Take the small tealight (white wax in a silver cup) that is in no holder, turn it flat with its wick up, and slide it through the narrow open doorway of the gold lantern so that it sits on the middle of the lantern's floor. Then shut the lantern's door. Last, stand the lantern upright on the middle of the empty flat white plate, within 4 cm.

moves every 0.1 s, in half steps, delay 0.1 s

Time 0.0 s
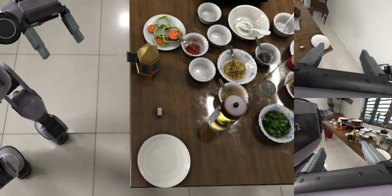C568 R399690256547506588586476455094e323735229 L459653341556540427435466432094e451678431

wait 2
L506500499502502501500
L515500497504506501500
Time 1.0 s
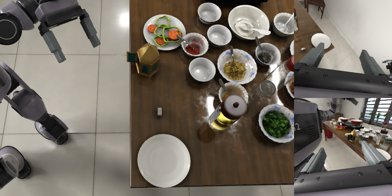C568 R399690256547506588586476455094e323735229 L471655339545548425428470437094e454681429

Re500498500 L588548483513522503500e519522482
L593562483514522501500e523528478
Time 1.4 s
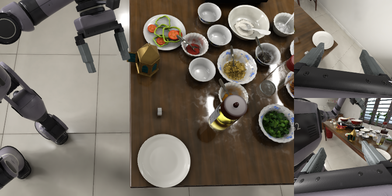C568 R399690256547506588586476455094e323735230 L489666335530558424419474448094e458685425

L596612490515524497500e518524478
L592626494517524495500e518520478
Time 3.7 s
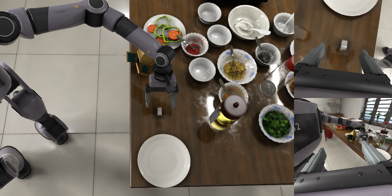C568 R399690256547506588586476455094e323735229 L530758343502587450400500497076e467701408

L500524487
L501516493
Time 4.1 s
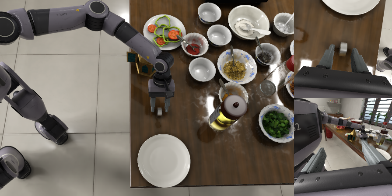C568 R399690256547506588586476455094e323735229 L529763340501587450400500497044e468703406

L500500500500500500460
L500500500500500500460
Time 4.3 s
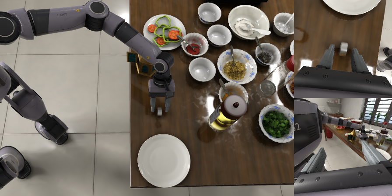C568 R399690256547506588586476455094e323735229 L529763340502587450400500497044e468703405

L500500500500500500486
hold
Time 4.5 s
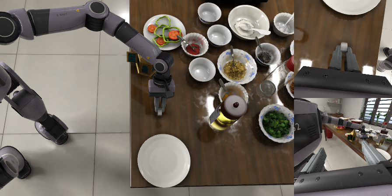C568 R399690256547506588586476455094e323735229 L529763340501587450400500497014e468703405

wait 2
R500496500 L500494500
R500482500e500484500 L500482500e501482498
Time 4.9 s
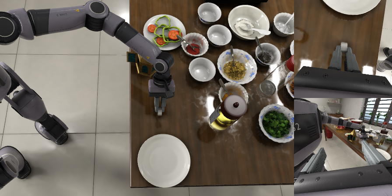C568 R399690256547506588586476455094e323735229 L529763340501587450400500497014e468703405

R500466500e500466500 L500466500e501466498
R500454500e501456498 L500452500e500456500
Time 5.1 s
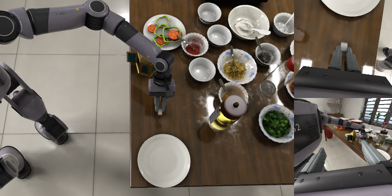C568 R399687256547506588586477455094e323734229 L529760340501587450400500497014e468702406

R500452500e503456497 L498452499e500456500
R500456500e501458498 L500456500e500458500
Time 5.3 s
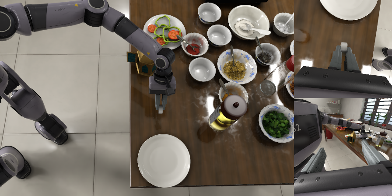C568 R399681256547506588586476455094e324729229 L529754340502587450400500497014e468697406

R500460500e500460500 L500460500e501460498
R500468500e497464503 L500468500e500462497
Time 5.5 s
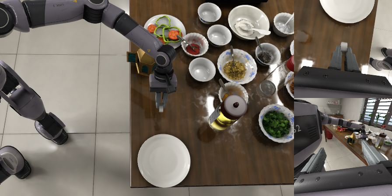C568 R399677256547506588586476455094e324724229 L529750340502587450400500497014e468692406

R500482500e496476505 L500482500e500474497
hold
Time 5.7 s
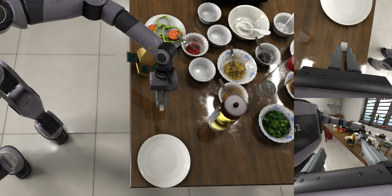C568 R399673256547506588586476455094e324720229 L529746340501587450400500497014e468688405

L500502500
R500500500
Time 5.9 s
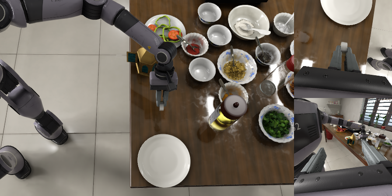C568 R399674256547506588586477455094e323719229 L529746340501587450400500497014e468687405

L500498500
hold
L498494506491502492500
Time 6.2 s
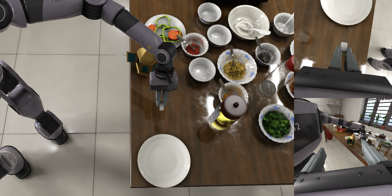C568 R399674256547506588586476455094e323719229 L529746340501587450400500497014e468687405

L496490512478506482500
L493488515473506476500
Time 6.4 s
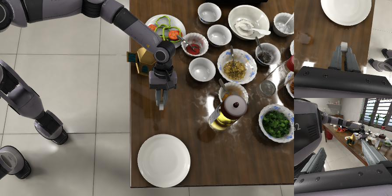C568 R399674256547506588586476455094e323719229 L529746341504584446400504498014e467687407

L490488512473504473500
L488490506477502471500
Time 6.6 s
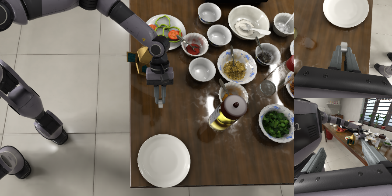C568 R399674256547506588586476455094e323719229 L528745343511577437401514500014e464685413

L488492503478498470500
L488500498485494467500
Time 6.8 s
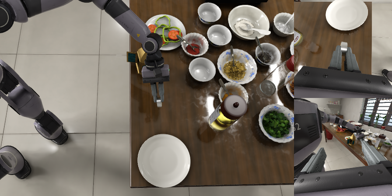C568 R399674256547506588586476455094e323719229 L527744343519570431403525498014e461683419

L490508497489490466500
L493516497495484468500
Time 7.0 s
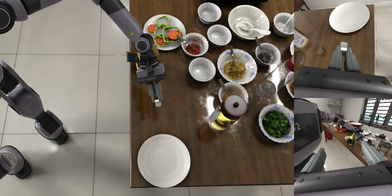C568 R399674256547506588586476455094e323719229 L526744343530563428407537494014e459680423

L497524503501480467500
L495528509502480468500
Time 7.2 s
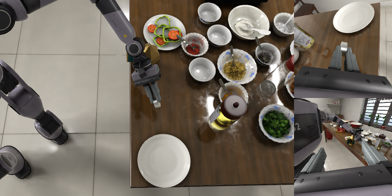C568 R399674256547506588586476455094e323719229 L525746343542558430413548488014e457678425

L492530519505478471500
L489526527508476471500
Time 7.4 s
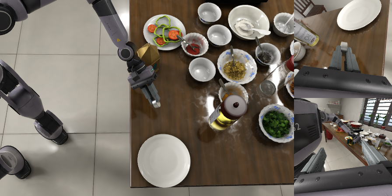C568 R399674256547506588586476455094e323719229 L524749344553553434420558482014e457679425

L486522530513476472500
L480518535514476476500
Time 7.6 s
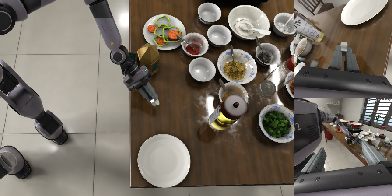C568 R399674256547506588586476455094e323719229 L523752347565549442429567477014e457679426

L476512540515474478500
L469506545518472481500
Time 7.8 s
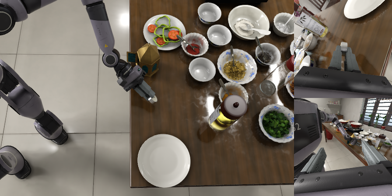C568 R399674256547506588586476455094e323719229 L520754351574546451437574475014e456680426

L462502547521472483500
L459498551524472486500
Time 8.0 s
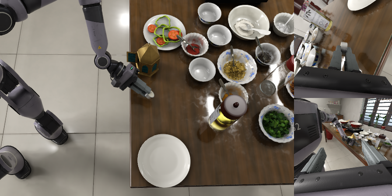C568 R399674256547506588586476455094e323719229 L517755356581544462445580474014e456680426

L456496555524472489500
L452496556523472490500
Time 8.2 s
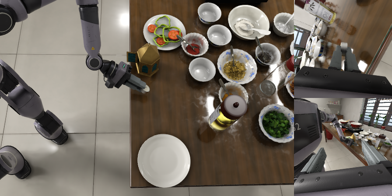C568 R399674256547506588586476455094e323719229 L512754361587543475452584477014e456680426

L448498558525472492500
L446500561525472494500
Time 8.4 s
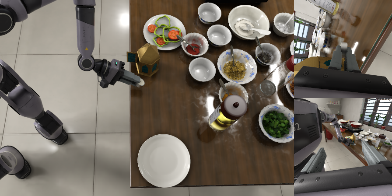C568 R399674256547506588586476455094e323719229 L506754368590542487457588480014e455681427

L446504564525470494500
L443512567527470496500
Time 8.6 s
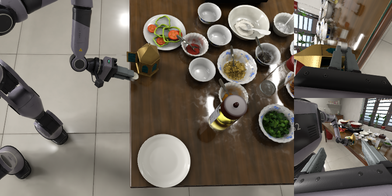C568 R399674256547506588586476455094e323719229 L500754375591541501460590484014e455682427

L443522567525472497500
L464516545516482500500
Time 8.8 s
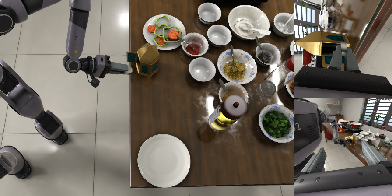C568 R399674256547506588586476455094e323719229 L494756382591539515463592489014e454685426

L486506517506492499500
hold
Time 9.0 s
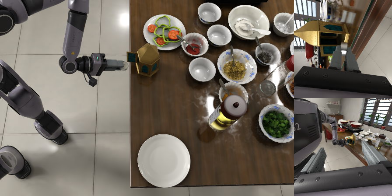C568 R399674256547506588586476455094e323719229 L491757386590538522463593491014e454688426

hold
hold
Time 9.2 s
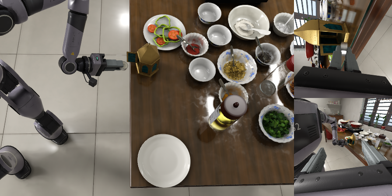C568 R399674256547506588586476455094e323719229 L490758386590538522463593491014e454689426

hold
L526508503
L549514506
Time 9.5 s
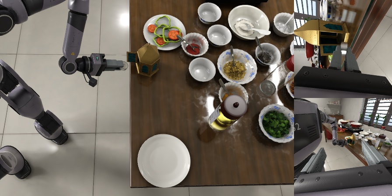C568 R399674256547506588586476455094e323719229 L491758386590538522463593491014e454689426

L553512507
L549506509
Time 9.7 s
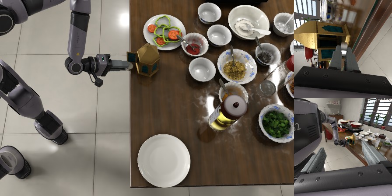C568 R399674256547506588586476455094e323719229 L497760387590537522464593491014e454688426

L544502509
L541500510
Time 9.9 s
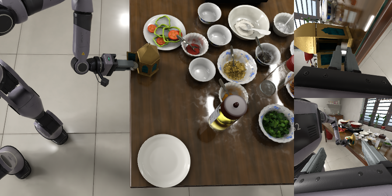C568 R399674256547506588586476455094e323719229 L502760388590537522464593491014e454687426

L539500508
L537500509
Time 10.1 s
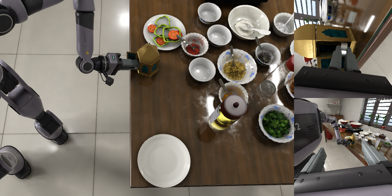C568 R399674256547506588586476455094e323719229 L507760389590538522464593491014e455686426

L534502509
L532502508
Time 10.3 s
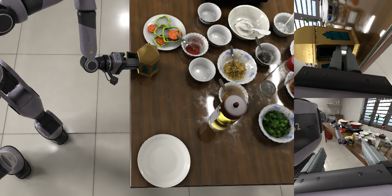C568 R399674256547506588586476455094e323719229 L511760390590538522464593491014e455686426

L528502507
L523502506500500500510
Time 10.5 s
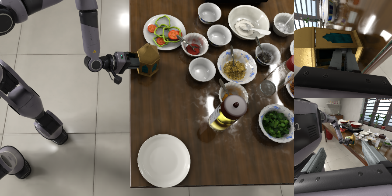C568 R399674256547506588586476455094e323719229 L514760391590538522464593491014e455686426

L513502503500500500506
hold
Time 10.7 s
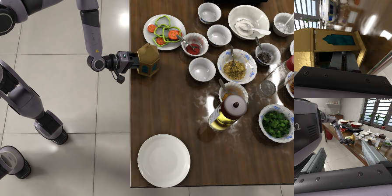C568 R399674256547506588586476455094e323719229 L517760391590537522464593491014e455686425

L500500500
L498498499
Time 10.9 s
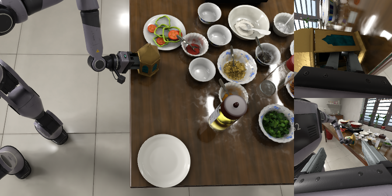C568 R399674256547506588586476455094e323719229 L517761391590538522464593491024e455686425

L490498497
L478496495
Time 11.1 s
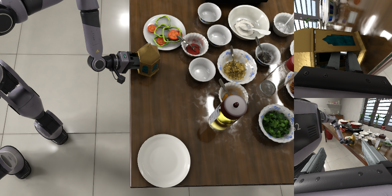C568 R399674256547506588586476455094e323719229 L516760391590538522464593491020e455686425

L469496493
L465496492
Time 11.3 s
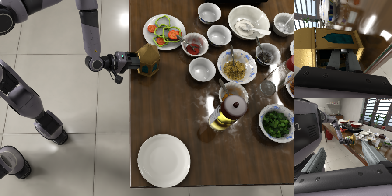C568 R399674256547506588586476455094e323719229 L514760391590538522463593491020e455685426

L458496489
L452496490
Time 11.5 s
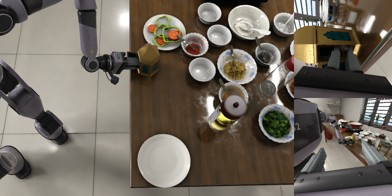C568 R399674256547506588586476455094e323719229 L509759390590538522464593491020e455685426

L446494487
L449492487
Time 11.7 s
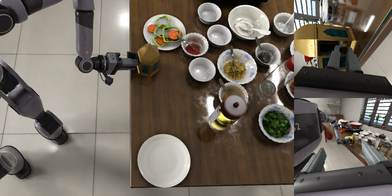C568 R399674256547506588586476455094e323719229 L504759388590538522463593491020e455686426

L468496492
L488500498
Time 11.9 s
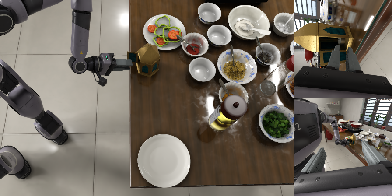C568 R399674256547506588586476455094e323719229 L499758387590538522463593491020e454686426

hold
hold
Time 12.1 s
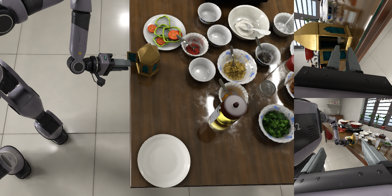C568 R399674256547506588586476455094e323719229 L498758387590538522463593491020e454687426

L486488502486498502480
L471478505470496502500
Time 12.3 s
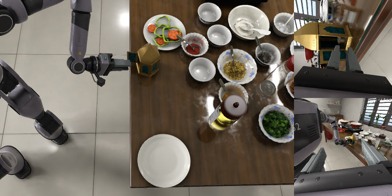C568 R399674256547506588586476455094e323719229 L498758387590538522463592490020e454687426

L467474515463494501500
L476476527463494501500
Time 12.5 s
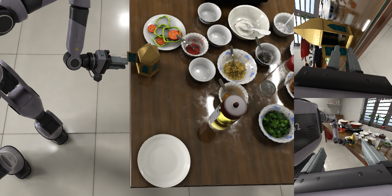C568 R399674256547506588586476455094e323719229 L494755388589541518463590477020e454683427

L487480538463496501500
L494482546463496501500
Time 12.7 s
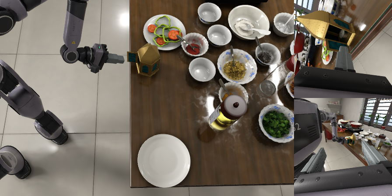C568 R399674256547506588586476455094e323719229 L492753391589544514463586464000e454675429

L501486550465496502500
L509488546465494502500
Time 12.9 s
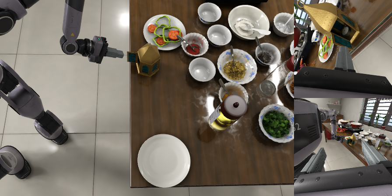C568 R399674256547506588586476455094e323719229 L491751397588546509463580452000e454667429

L521492532463494501500
L531496512463494501500
